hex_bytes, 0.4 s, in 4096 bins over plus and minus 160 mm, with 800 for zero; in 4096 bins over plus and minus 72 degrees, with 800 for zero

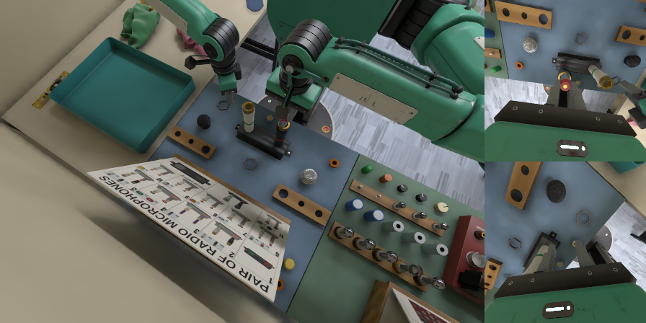R -70 599 445, -1 100 -1, -21 1 98, 40. L 95 503 307, 0 100 0, -84 0 54, 20. Base. Camera 745, -4 94 33, 100 4 0

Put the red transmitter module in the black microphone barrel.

800800800800800800A3A7967FB871800800800FEE800800800
